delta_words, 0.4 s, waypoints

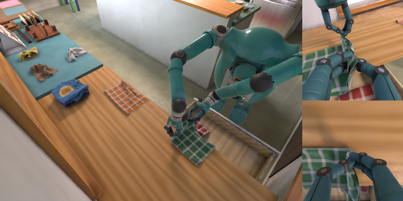R 120 909 553, -6 100 -8, -70 1 71, 0, tips 0 -3 141, 12 1 143, -12 7 145. L 234 906 663, -77 40 -50, -44 24 87, 0, tips 0 4 143, 12 -7 145, -12 -6 145. Base. Camera 1761, 0 74 67, 100 0 0

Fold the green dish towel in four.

R right 0 tipaway 0t500519488i500487493m500480490 L left 1 up 1 away 1 tipaway 0t500479487i500519491m500518491 B500500500
